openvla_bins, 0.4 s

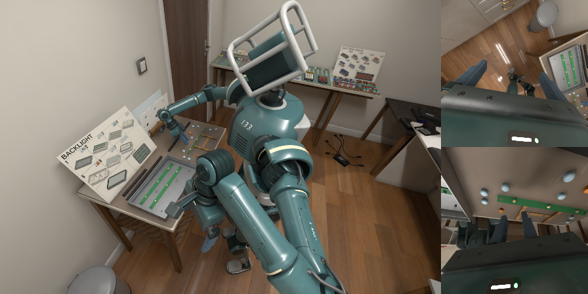R -203 -35 1195, 51 67 54, -10 -58 81, 29. L -64 200 508, -26 78 57, -50 -61 61, 110. Base. Camera 884, 5 -72 -69

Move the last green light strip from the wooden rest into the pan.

158 91 176 142 206 147 69 128 128 128 128 128 128 255 128 128 128
